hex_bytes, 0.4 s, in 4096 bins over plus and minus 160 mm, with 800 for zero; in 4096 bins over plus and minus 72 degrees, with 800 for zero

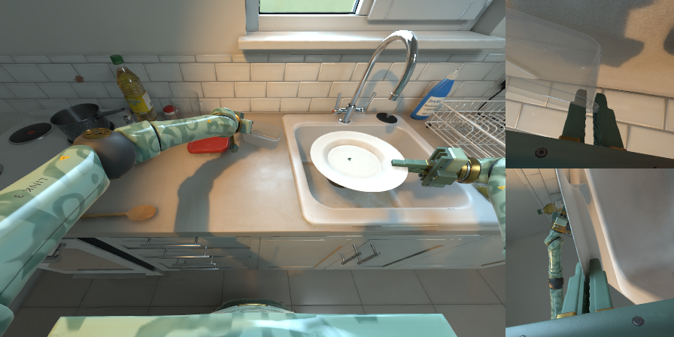R 423 369 333, -91 23 34, 22 97 -8, 3. L -32 416 597, 28 57 77, -94 0 34, 10. Camera 1390, 0 76 65, 100 0 0

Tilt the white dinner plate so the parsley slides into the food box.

80380380280D8027F8FF695E6A94F57977FE7BEEF6
